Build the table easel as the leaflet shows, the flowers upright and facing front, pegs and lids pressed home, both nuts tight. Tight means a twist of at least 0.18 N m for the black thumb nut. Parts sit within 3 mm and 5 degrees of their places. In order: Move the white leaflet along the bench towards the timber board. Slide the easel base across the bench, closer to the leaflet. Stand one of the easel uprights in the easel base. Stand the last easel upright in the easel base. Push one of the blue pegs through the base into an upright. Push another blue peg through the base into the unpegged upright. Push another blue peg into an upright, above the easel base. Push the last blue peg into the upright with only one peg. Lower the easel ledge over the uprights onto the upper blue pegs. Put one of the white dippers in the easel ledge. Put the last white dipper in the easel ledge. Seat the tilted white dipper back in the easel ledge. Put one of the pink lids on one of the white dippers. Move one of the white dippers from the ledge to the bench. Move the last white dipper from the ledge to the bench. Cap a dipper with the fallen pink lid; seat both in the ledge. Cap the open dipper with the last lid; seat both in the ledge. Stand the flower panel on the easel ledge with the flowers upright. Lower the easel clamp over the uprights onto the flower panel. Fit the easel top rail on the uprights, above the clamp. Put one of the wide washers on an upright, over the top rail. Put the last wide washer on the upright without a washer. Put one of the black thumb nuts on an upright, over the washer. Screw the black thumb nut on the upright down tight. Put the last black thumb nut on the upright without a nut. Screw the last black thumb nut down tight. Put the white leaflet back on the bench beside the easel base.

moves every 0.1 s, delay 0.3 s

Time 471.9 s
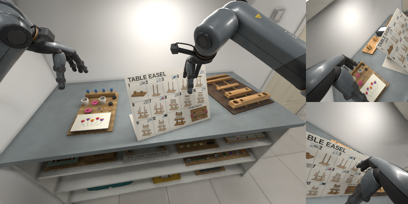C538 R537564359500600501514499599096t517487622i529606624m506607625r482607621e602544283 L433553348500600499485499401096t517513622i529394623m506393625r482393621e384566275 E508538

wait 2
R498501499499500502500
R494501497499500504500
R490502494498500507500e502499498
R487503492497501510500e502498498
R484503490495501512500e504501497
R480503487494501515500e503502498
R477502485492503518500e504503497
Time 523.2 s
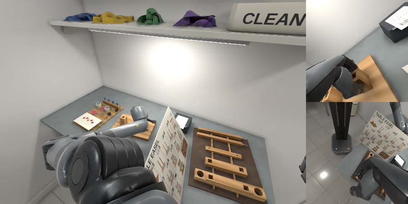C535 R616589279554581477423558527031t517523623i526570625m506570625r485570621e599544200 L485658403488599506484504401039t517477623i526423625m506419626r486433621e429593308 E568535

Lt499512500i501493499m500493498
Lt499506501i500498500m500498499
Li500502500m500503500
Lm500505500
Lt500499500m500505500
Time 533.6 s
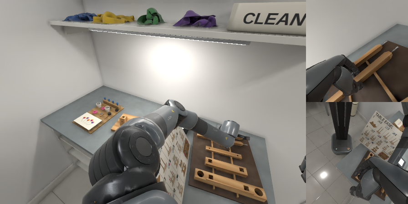C535 R616589279554581477423558527031t517523623i526570625m506570625r485570621e599544200 L609669379500600499468499405011t517469623i525441625m506441624r486442621e519581340 E568535

L499495500
L500488500
L501480500499500499500
L503469501497500496500
L506460502494501493500
L510453504490501489500e484476512
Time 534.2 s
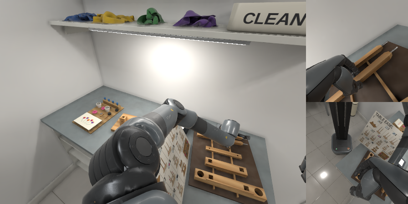C535 R616589279554581477423558527031t517523623i526570625m506570625r485570621e599544200 L609666379500600499468499405011t517469623i525441625m506441624r486442621e518580341 E568535

L513448505487501485500e485475512
L516447506485501483500
L517449507484500481500
L518453507485499480500
L518458508485498480500
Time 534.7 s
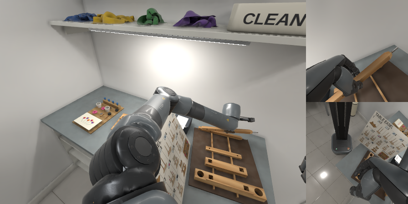C535 R616589279554581477423558527031t517523623i526570625m506570625r485570621e599544200 L614644380516597484466491407011t517469623i525441625m506441624r486442621e511569347 E568535

L518463509485497480500
L516468510486496480500
L511473511487495480500
L506476513488494479500e493501502
L497479516489493479500
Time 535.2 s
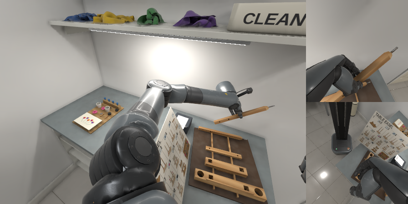C535 R616589279554581477423558527031t517523623i526570625m506570625r485570621e600544200 L625619383550576459462477410011t517469623i525441625m506441624r486442621e506564349 E568535

L488480518489492479500
L476481520490491480500
L465482521491491482500
L456484520492492484500
L451487519494493486500
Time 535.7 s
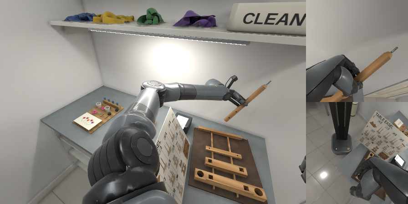C535 R615589279554581477423558527031t517523623i526570625m506570625r485570621e599544200 L627605391579540453462471412011t517469623i525441625m506441624r486442621e500565350 E568535

L449489517496495489500
L448491515497496491500
L446493513498496492500
L444495512499497493500
L442498511499498495500
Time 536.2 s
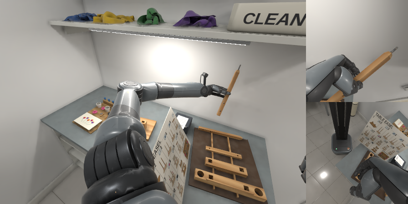C535 R616589279554581477423558527031t517523623i526570625m506570625r485570621e600544200 L604596402592510463467469411011t517469623i525441625m506441624r486442621e478567350 E568535

L440500510500498496500
L439503509501499496500e468527475
L439506508501499497500
L440508506501499497500
L441510503502500498500
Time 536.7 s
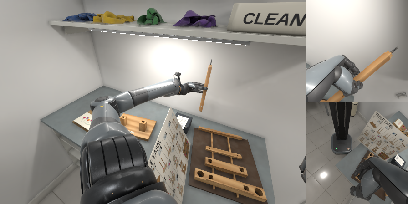C535 R616589279554581477423558527031t517523623i526570625m506570625r485570621e600544200 L573592410595498469470471409011t517469623i525441625m506441624r486442621e455579340 E568535

L441514502502501499500
L441516501502501499500e487518477
L441519499503501499500e489514479
L442520498503502500500
L443522497503502501500
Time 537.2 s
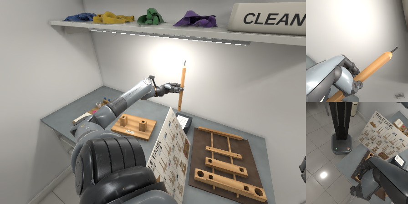C535 R616589279554581477423558527031t517523623i526570625m506570625r485570621e600544200 L541596413596495471471476408011t517469623i525441625m506441624r486442621e442591326 E568535

L443524496504502501500
L445525495504502501500
L449524495503502501500
L457523495503502500500e500501500
L468520495502502500500
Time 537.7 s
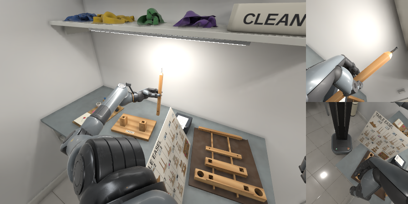C535 R616590279554581477423558527031t517523623i526570625m506570625r485570621e600544200 L508606413595497470470482406011t517469623i525441625m506441624r486442621e438597317 E568535

L482514496
L493508498501501500500
L498504499
hold
hold
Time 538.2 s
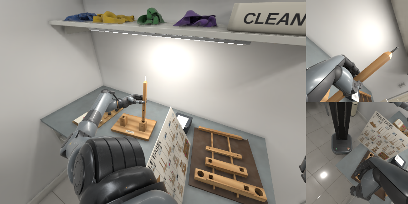C535 R616589278554581477423558527031t517523623i526570625m506570625r485570621e600544200 L488616411594499467467486406011t517469623i525441625m506441624r486442621e438598316 E568535

L499501500500499500500
L499503501500497500500
L499505501501497499500
L499506500501498499500t508456476i498529485
L499504500
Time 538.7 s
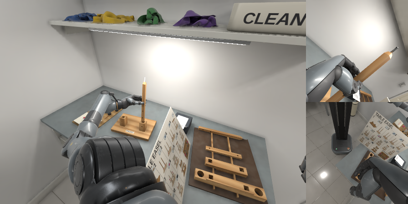C535 R616589279554581477423558527031t517523623i526570625m506570625r485570621e600544200 L487617411595500468468487406011t517469623i525441625m506441624r486442621e438598316 E568535

L500502500
hold
hold
hold
L500499500
L500498500
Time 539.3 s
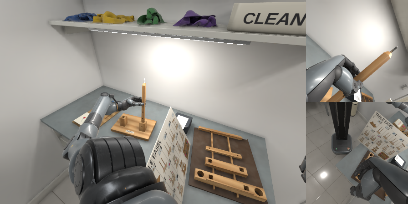C535 R616589279554581477423558527031t517523623i526570625m506570625r485570621e599544200 L487620411596499470470488405011t518469623i525441625m506441624r486442621e439600316 E568535

L500498500501500499500
L501500499
L501503499
L500505499
L499506498
L499506498
L500504499500501500500
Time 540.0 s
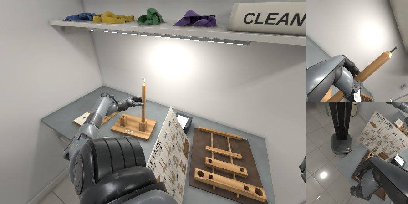C535 R616589279554581477423558527031t517523623i526570625m506570625r485570621e599544200 L487620411596498470470489405011t518469623i525441625m506441624r487443621e439600316 E568535

hold
L500500500
hold
hold
L500501499
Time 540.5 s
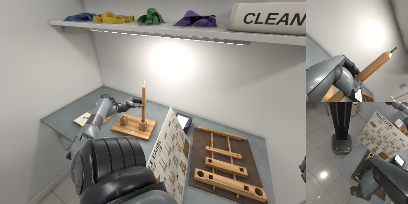C535 R616589279554581477423558527031t517523623i526570625m506570625r485570621e600544200 L487622411595498470470489405011t518469623i525441625m506441624r486443621e441601316 E568535

L500504499
L500509498
L500512497
L499514497
L499515497
L499514497
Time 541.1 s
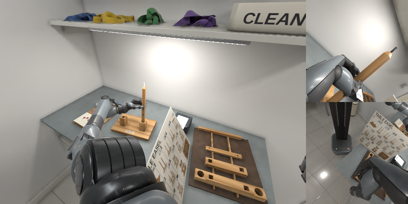C535 R616589279554581477423558527031t517523623i526570625m506570625r485570621e599544200 L487625410595498470470489405011t518469623i525441625m506441624r486443621e441601316 E568535

L499512497
L500509498
L500507499t506456476m500512495
L499504499
L499503499
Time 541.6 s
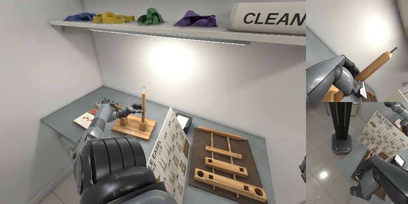C535 R616589279554581477423558527031t517523623i526570625m506570625r485570621e600544200 L486633409595498470470490405011t518469623i525441625m506441624r486443621e444603317 E568535

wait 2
Lt504466485i498523490m500509496r500505498
Lt501487497i499508498m500503499r500502499
Lt500501500i500499500m500499500r500499500
Lt500501500i500499500m500499500r500499500
Lt499501499i500499499m500498499r500498500
Lt499501499i500498499m500498499r500498500
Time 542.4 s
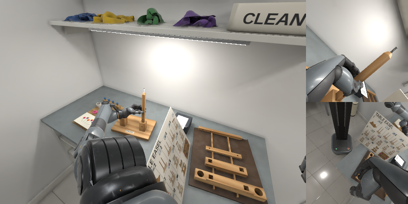C535 R616589279554581477423558527031t517523623i526570625m506570625r485570621e600544200 L486634409595498470470490405012t518469623i525440625m506441625r486442621e445603318 E568535

Lt499504500i501494500m500494500r499493500
Lt499508500i501490499m500491500r499490500
Lt500505501i501493500
Lt500502501i500497500
hold
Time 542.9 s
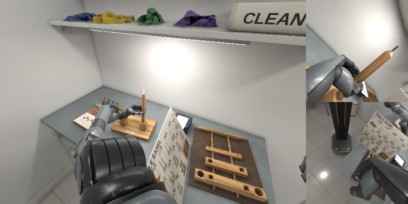C535 R616589279554581477423558527031t517523623i526570625m506570625r485570621e599544200 L486634409595498470470489405019t517473623i525436625m506437624r486438621e445603318 E568535

Lt500499500m500500501
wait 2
L498500500500499501500
L495500501
L489500503500498501500
L483499505500497502500
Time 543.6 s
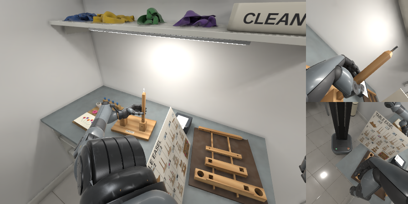C535 R616589279554581477423558527031t517523623i526570625m506570625r485570621e599544200 L486634409595499470470489405030t517477624i526430625m506430625r485430621e445603318 E568535

L480497509500497504500
L479492515500496506500t500501500i500499500m500499500r500499500
L488483523501495510500
L500475529502495515500r500499500e488479506
L515469532502496520500
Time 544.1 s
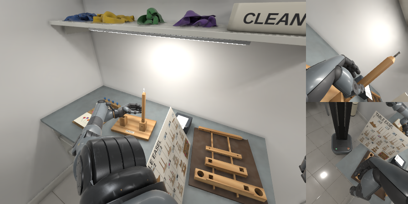C535 R616589279554581477423558527031t517523623i526570625m506570625r485570621e600544200 L478634412597503475475488404030t517477624i526430625m506430625r485430621e444601319 E568535

L529466533501498523500
L541469529501500524500
L550474523500501524500
L556479516500502523500e506460522
L559483509499503521500e513459524
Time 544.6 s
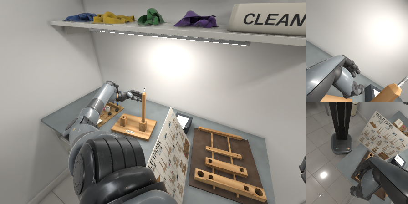C535 R616589279554581477423558527031t517523623i526570625m506570625r485570621e600544200 L485620429591536481486484402032t517478624i526429625m506429625r485429621e439589325 E568535

L561488502499504519500e520464523
L562491497499505517500e526468522
L562494493499505516500e530469520
L562497491500504515500
L559499488501504514500
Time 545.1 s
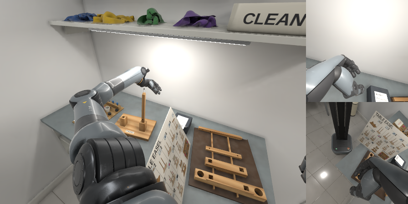C535 R616589279554581477423558527031t517523623i526570625m506570625r485570621e600544200 L515613434568569474487477404032t517478624i526429625m506429625r485429621e445568337 E568535

Re500500500 L555502486501504513500e532500512
L555506484501504512500e534517511
L557509481501504511500
L557511480502504510500
L557513478504505510500
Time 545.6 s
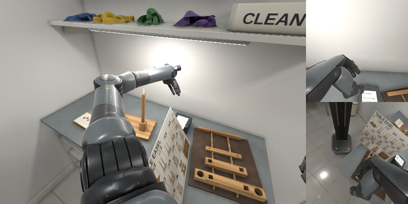C535 R616589279554581477423558527031t517523623i526570625m506570625r485570621e599544200 L547613428544584470485473405032t517478624i526429625m506429625r485429621e463558347 E568535

L556516475504505510500
L554519474505505509500
L551524474506505508500
L547528474506505508500
L544532473507505507500
